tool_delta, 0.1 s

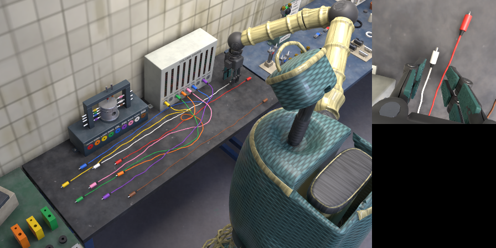R 330 1439 1621, 3 100 1, 68 -1 -73, 42. Base. Camera 2312, 5 74 67, 100 -7 0

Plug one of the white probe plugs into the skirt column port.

R499499502500500500479 B500500500
